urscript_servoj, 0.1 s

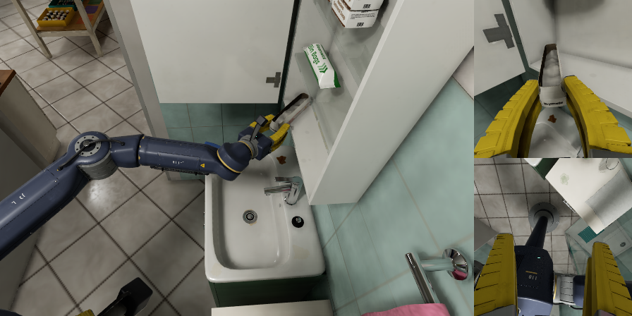R joints 127 28 -71 110 -98 140 -142, 351 -101 1421, 0 0 -100, 6 -100 0, 110. L joints 94 21 -101 64 32 -61 -72, 970 212 1220, 97 19 -17, 19 -98 0, 35. Camera 488 -190 1851, 37 48 -79, 79 -61 0
servoj([2.2150, 0.4920, -1.2364, 1.9132, -1.7096, 2.4353, -2.4790]) # right
rq_move(0) # right
servoj([1.6459, 0.3716, -1.7693, 1.1101, 0.5514, -1.0612, -1.2644]) # left
rq_move(175) # left

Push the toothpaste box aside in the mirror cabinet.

servoj([1.6874, 0.4002, -1.7820, 1.1762, 0.5986, -1.1002, -1.2603]) # left
rq_move(206) # left
